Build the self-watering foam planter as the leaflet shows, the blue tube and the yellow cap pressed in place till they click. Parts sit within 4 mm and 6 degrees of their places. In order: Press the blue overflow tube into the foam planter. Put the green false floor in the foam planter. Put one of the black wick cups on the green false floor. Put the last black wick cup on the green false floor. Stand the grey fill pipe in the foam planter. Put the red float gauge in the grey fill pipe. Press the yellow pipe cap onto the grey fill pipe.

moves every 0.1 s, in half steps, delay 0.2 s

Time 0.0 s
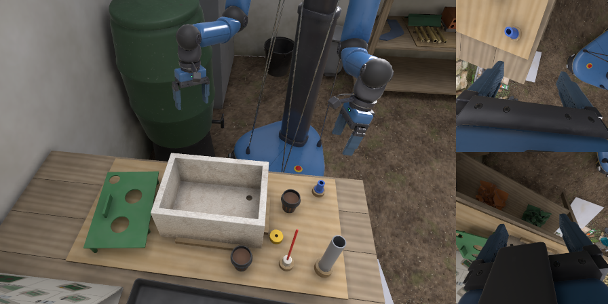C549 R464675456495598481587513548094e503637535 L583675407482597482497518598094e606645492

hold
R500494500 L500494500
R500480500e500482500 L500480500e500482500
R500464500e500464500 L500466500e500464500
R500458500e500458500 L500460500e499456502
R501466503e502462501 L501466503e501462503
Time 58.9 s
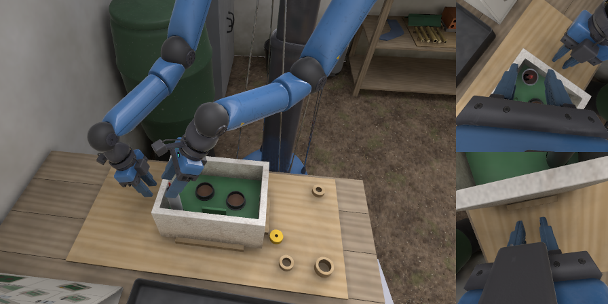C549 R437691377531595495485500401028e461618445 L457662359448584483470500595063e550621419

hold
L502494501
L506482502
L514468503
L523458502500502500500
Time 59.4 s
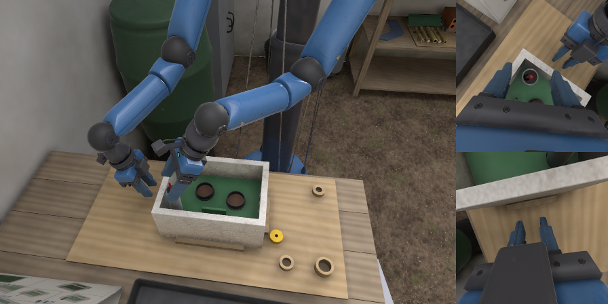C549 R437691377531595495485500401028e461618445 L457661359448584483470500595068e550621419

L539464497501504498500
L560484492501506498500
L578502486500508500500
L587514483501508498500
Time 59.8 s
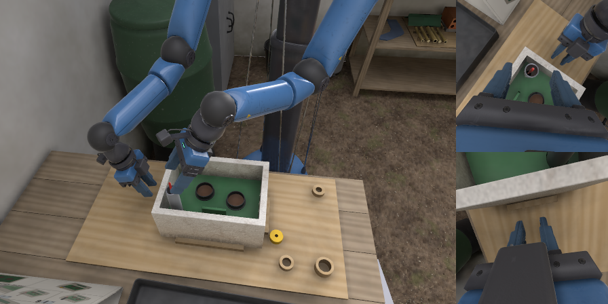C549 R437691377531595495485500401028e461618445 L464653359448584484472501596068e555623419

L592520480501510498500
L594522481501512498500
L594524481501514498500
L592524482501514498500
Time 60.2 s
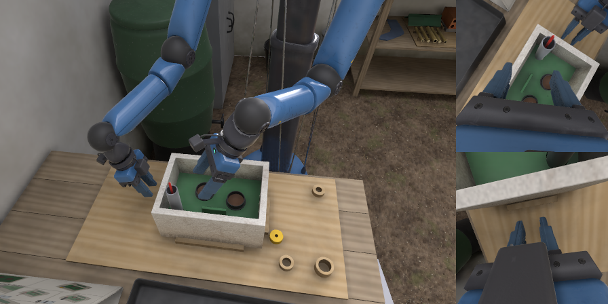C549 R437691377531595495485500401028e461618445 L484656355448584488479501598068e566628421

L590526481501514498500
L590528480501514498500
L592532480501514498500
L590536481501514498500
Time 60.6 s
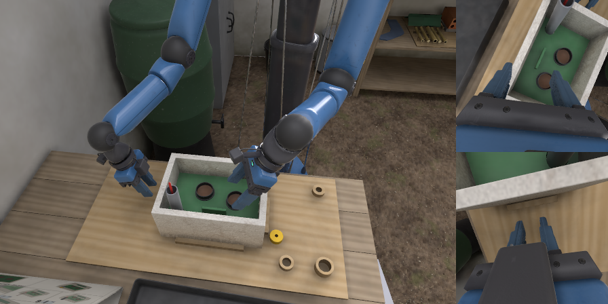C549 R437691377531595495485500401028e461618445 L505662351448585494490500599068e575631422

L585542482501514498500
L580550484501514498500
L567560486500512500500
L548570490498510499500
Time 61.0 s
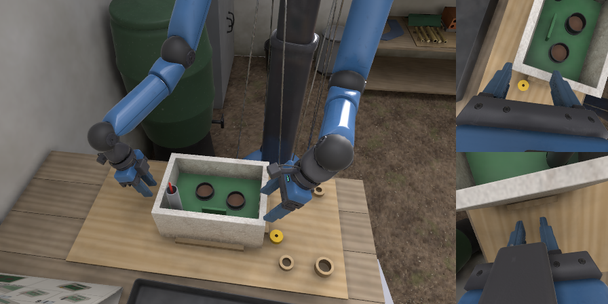C549 R437691377531595495485500401028e461618445 L524671347448585501501500600068e581632422

L525580496499510497500
L502588501501510498500
L491578501500506500500
L491552501
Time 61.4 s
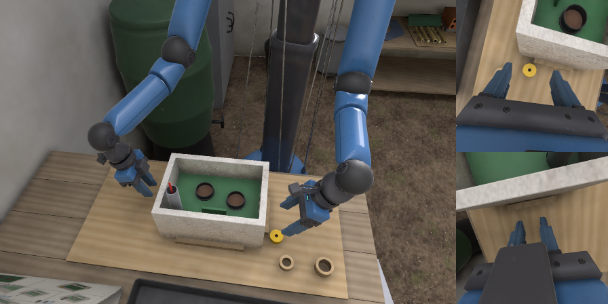C549 R437691377531595495485500401028e461618445 L533685346448585504508500600068e583632421

L495528502498502499500
L499510502
L502500501500500500500
hold
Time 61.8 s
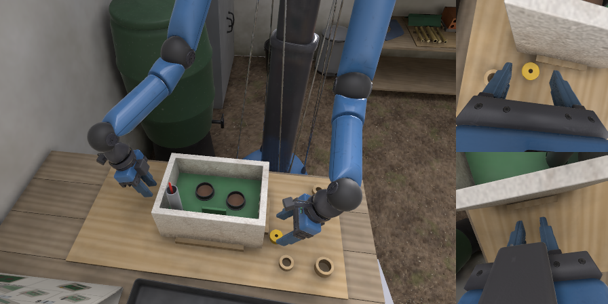C549 R437691377531595495485500401028e461618445 L531698346448585506512500599068e581630418

hold
L496512501
L491528501
L489538502
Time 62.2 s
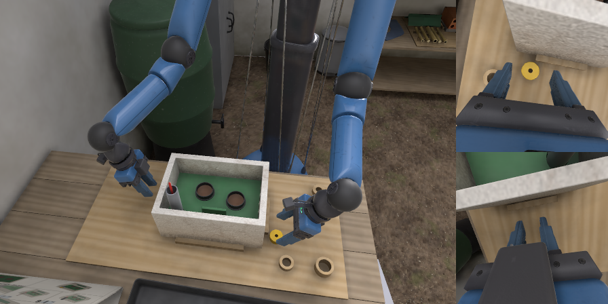C549 R437691377531595495485500401028e461618445 L531698346448585506512500599068e582630418

L489542502
L491534501
L494520500
L497508501
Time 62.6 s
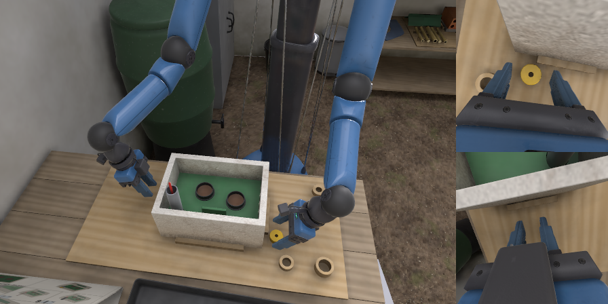C549 R437691377531595495485500401028e461618445 L529707347448585507512500599068e580629415

hold
hold
L500500500
hold
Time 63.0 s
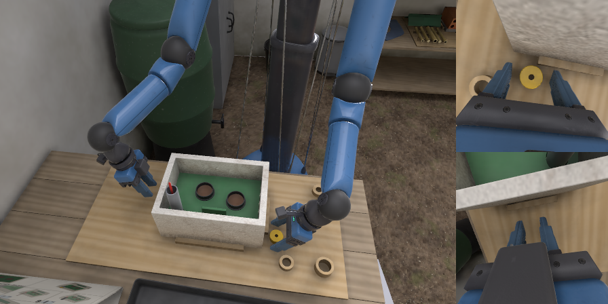C549 R437691377531595495485500401028e461618445 L528708347448585506512500599068e579628414

L500500500500500500460
L500498500500500500460
L500498500500500500460
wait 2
L500500500500500500460
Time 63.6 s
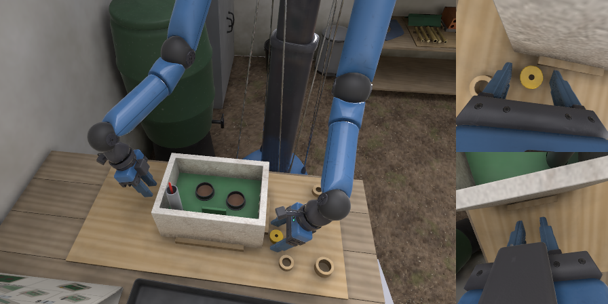C549 R437691377531595495485500401028e461618445 L528708347448585506512500599063e579628414

L500500500500500500460
hold
L500498500
L502488501
L502472501
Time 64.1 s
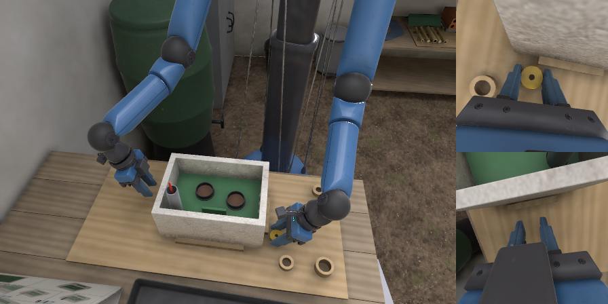C549 R437691377531595495485500401028e461618445 L528708347448585506512500599038e579628414

L506444500500498500500
L510418497500494500500
L513404498500494500500
L511400500500494500500
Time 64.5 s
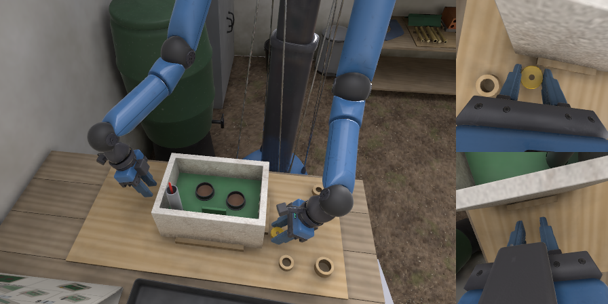C549 R437691377531595495485500401028e461618445 L529699346448585505510500599038e581631419

L497402501502492501500
L482406504502492501500
L459414508502492501500
L437426515500490500500
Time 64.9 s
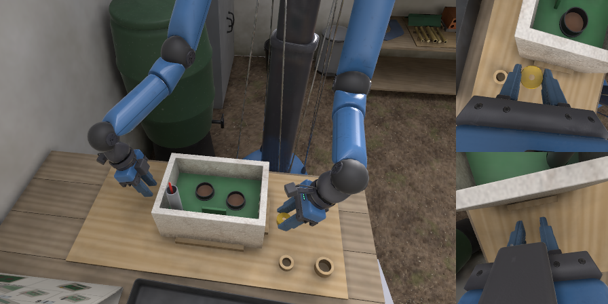C549 R437691377531595495485500401028e461618445 L530680346448585503505500600038e582632422

L423442519500490500500
L413456522500490500500
L409462522499490502500
L409466522499490502500
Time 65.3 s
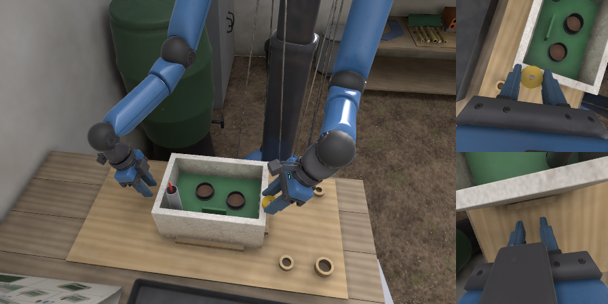C549 R437691377531595495485500401028e461618445 L515663349448586499497500600038e576631421

L409468522502490501500
L409466522502490501500
L409466522499490502500
L409466522499492502500
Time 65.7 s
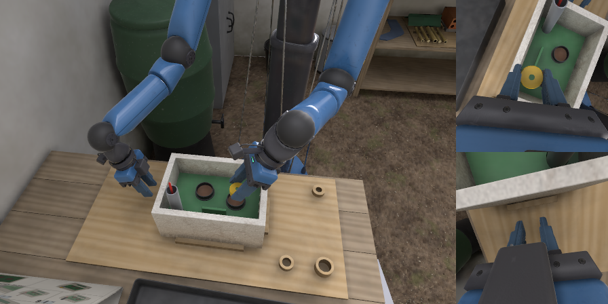C549 R437691377531595495485500401028e461618445 L495656354449586495489499599038e567628420

L409468522500494500500
L413474522500494500500
L429488519500494500500
L448502513500496500500
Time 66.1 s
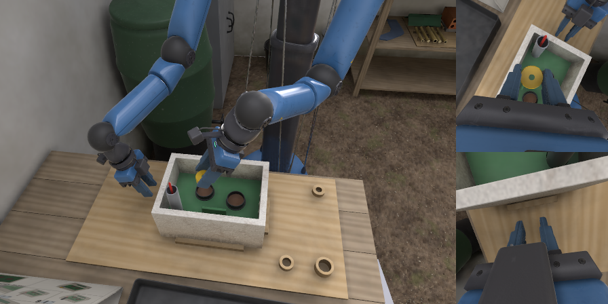C549 R437691377531595495485500401028e461618445 L475649358449586492483500599038e556623418

L472512507499498502500
L493518502
L504514501
hold
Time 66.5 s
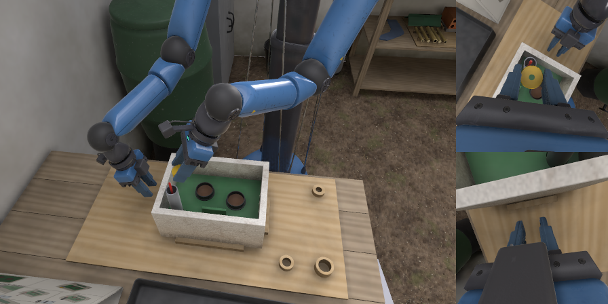C549 R437691377531595495485500401028e461618445 L465650361449585490481500598038e552622418

hold
hold
L484504496499500502500
L470510494498500506500
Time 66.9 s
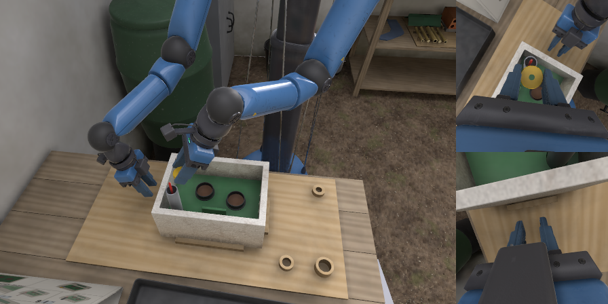C549 R437691377531595495485500401028e461618445 L465651361449585490481500598038e553622418

L465510492497500508500
L469512493499500508500
L481516495498500510500
L492520497497500514500
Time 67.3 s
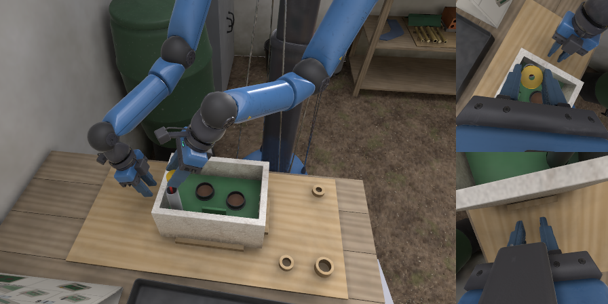C549 R437691377531595495485500401028e461618445 L459653359445583489481500598038e550620417

L502522501496500516500
L506518502496500516500
L506516502496500516500
L506518502498500512500
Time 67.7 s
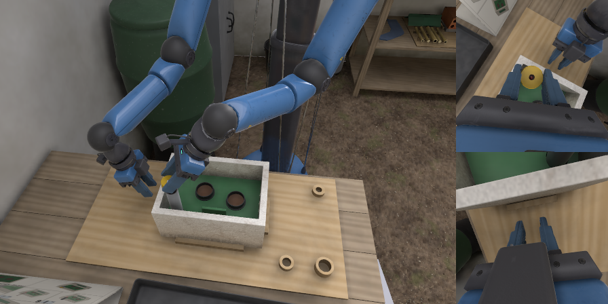C549 R437691377531595495485500401028e461618445 L457657359438578488481500598038e553622418

L504516501499500508500
L500512500
L496506501
L492504499501500496500
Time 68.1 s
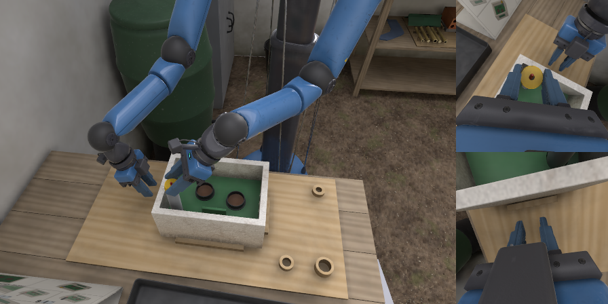C549 R437691377531595495485500401028e461618445 L458661359431571487481500598038e557625421

L492506499503500486500
L496508499504500476500
L500514500505500470500
L502518501504500472500
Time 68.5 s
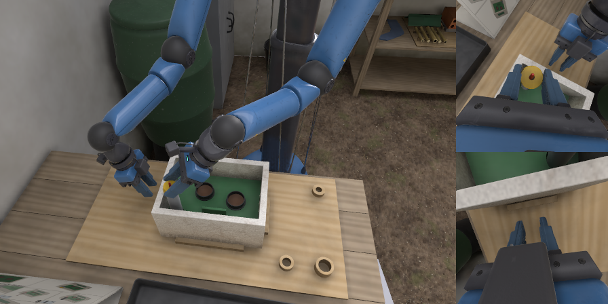C549 R437691377531595495485500401028e461618445 L457663359436576488481500598038e553622418

L502512501
L502502501501498496500
hold
L502500501500500500500
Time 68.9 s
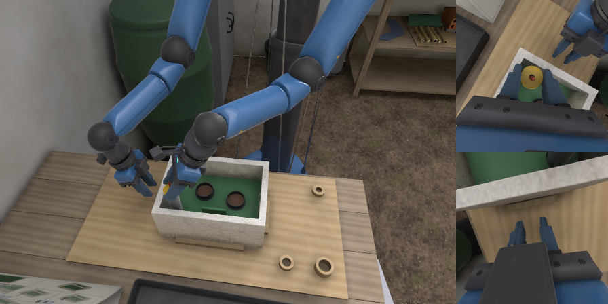C549 R437691377531595495485500401028e461618445 L457665359449585490481500598038e548619416

L500502500
L500508500
L500516500501500498500
L502524501
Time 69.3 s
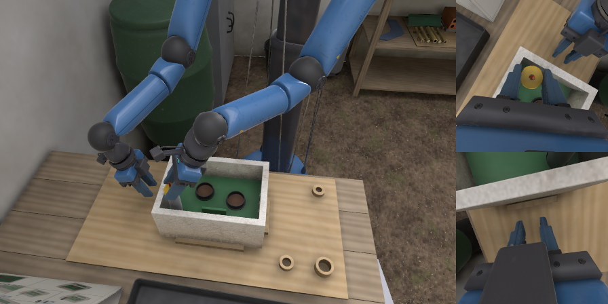C549 R437691377531595495485500401028e461618445 L457665359449585490480500598038e548619416

L502530501
L502532501501500496500
hold
L502522501
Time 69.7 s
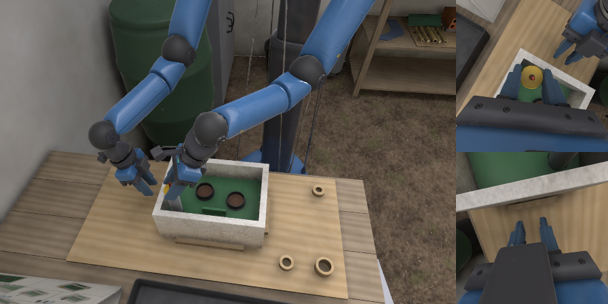C549 R437691377531595495485499401028e461618445 L457666359448585489480500598038e548618416

L500510500
L500500500501500498500
L502494501
L502496501
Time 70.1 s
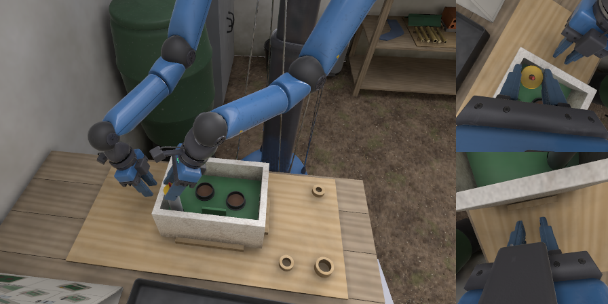C549 R437691377531595495485500401028e461618445 L457666359449585490480500598038e548619416

L499502502
hold
hold
L500502500
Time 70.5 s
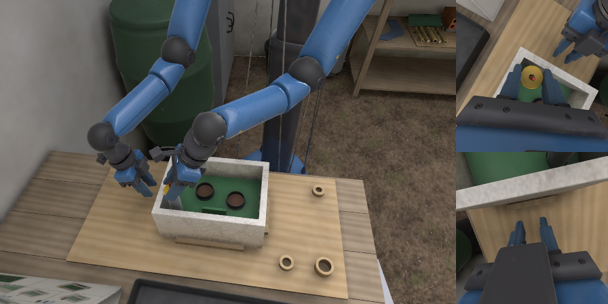C549 R437691377531595495485500401028e461618445 L457666359449586489480500598038e548619416

hold
L500502500502500501538
hold
hold
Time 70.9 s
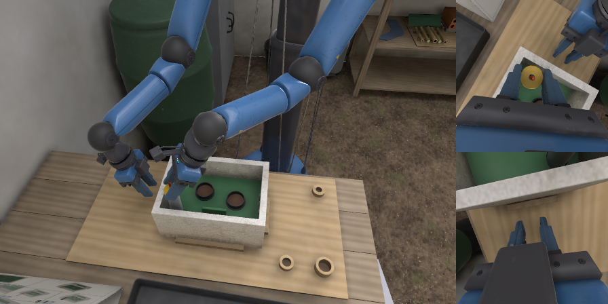C549 R437691377531595495485500401028e461618445 L457666359449585490480500598038e548619416

hold
L500500500
hold
L502498501
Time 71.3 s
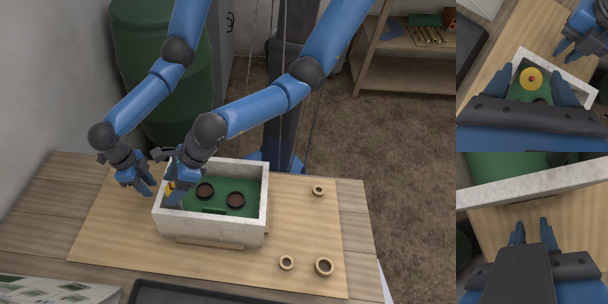C549 R437691377531595495485500401028e461618445 L457666359449585490480500598074e548619416

L504486501
L510472502
L521460506
L538452514
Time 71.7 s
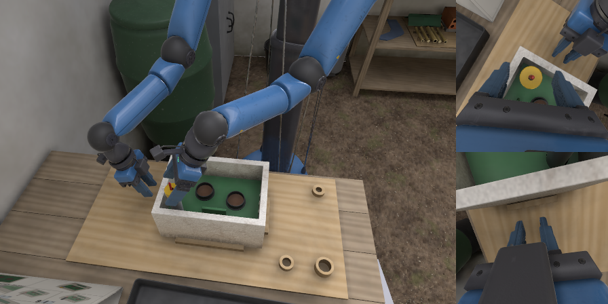C549 R437691377531595495485500401028e461618445 L458663359449585490480500598076e549619416

L559454524
L581462536
L591468542
L590472539
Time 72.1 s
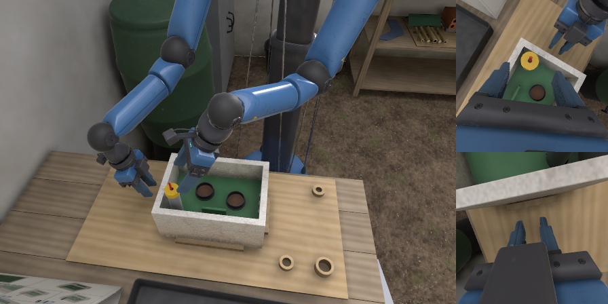C549 R437691377531595495485500401028e461618445 L470654364449585490480500598076e557626422

L571480532501502498500
L548488521
L524496511
hold
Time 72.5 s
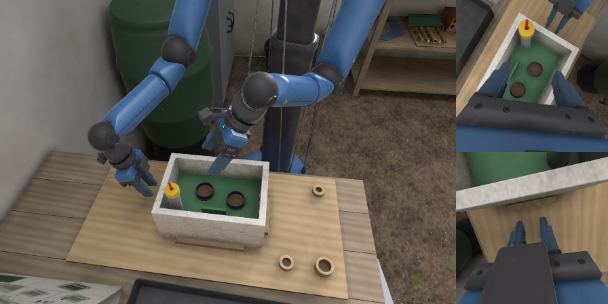C549 R437691377531595495485500401028e461618445 L486649371449585490481500598076e567631429

hold
hold
hold
hold
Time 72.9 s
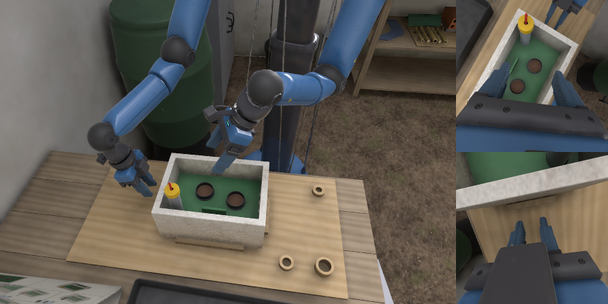C549 R437691377531595495485500401028e461618445 L487649372449586490481500598076e568631429

hold
hold
hold
hold
hold
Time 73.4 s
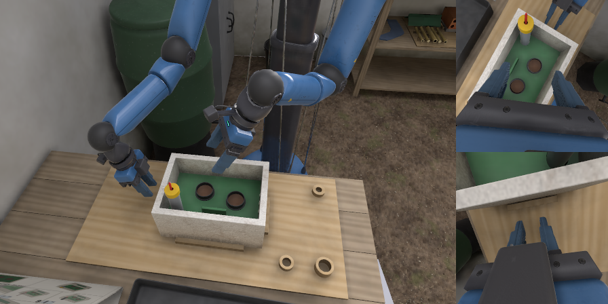C549 R437691377531595495485500401028e461618445 L487649372449586490481500598076e568631429

hold
hold
hold
hold
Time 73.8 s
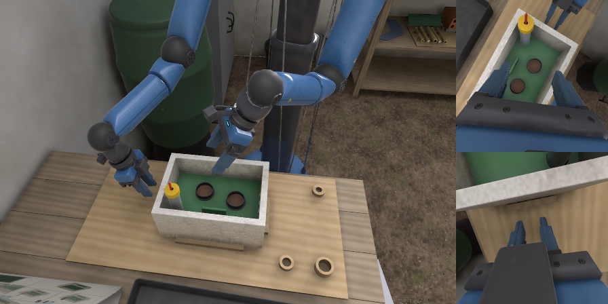C549 R437691377531595495485500401028e461618445 L487649372449586490481500598076e568631429

done
